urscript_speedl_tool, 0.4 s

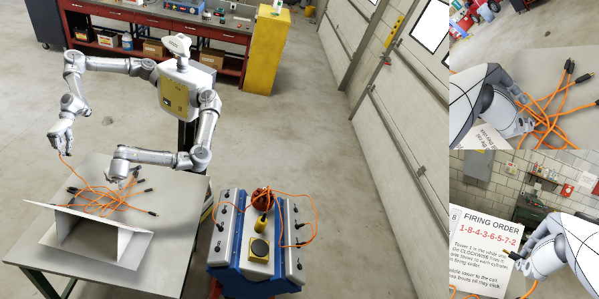R -589 887 861, 19 89 -41, -37 -32 -87, 0, tips 17 41 133, 17 61 134, 7 49 68, -11 47 60. L -373 1048 837, 3 100 0, 67 -2 -74, 15, tips 15 -28 134, 16 -73 135, 7 -47 80, -11 -44 72. Base. Camera 1200, 10 66 74, 99 -14 0

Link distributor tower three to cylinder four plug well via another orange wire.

speedl(in_tool([-0.008, 0.003, -0.002, 0.00, 0.01, 0.00]), a=5) # right
rq_move(255) # right
set_thumb([0.000, 0.000, 0.000]) # right
set_index([0.000, 0.000, 0.000]) # right
set_middle([0.000, 0.000, 0.000]) # right
set_ring([0.000, 0.000, 0.000]) # right
speedl(in_tool([-0.007, -0.015, 0.120, 0.03, -0.03, 0.11]), a=5) # left
rq_move(217) # left
set_thumb([0.000, 0.000, 0.000]) # left
set_index([0.000, 0.000, 0.000]) # left
set_middle([0.000, 0.000, 0.000]) # left
set_ring([0.000, 0.000, 0.000]) # left
set_base([0.000, 0.000, 0.000])
